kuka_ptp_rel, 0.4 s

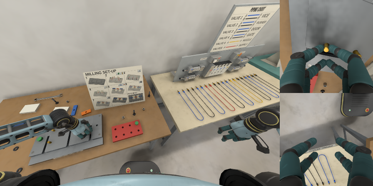R joints 109 120 -119 129 75 -86 -78, 269 -450 162, 0 0 -100, 0 100 0, 40, tips 19 -28 131, 19 28 131, -19 28 131, -19 -28 131. L joints 33 87 -71 123 -112 53 70, 328 331 56, 7 -12 -99, 86 50 0, 7, tips 19 11 131, 19 -12 131, -19 -6 129, -19 6 129. Torso joints 822. Base. Head 0 50. Camera 129 0 668, 65 0 -76, 0 -100 0

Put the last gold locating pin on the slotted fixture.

R: GRIP(39.7)
L: GRIP(11.8)
L: SET_thumb({thumb_x 0.0, thumb_y 10.6, thumb_z 2.7})
L: SET_index({index_x 0.0, index_y -15.7, index_z 5.1})
L: SET_middle({middle_x 0.0, middle_y -10.4, middle_z 3.3})
L: SET_ring({ring_x 0.0, ring_y 10.5, ring_z 3.2})
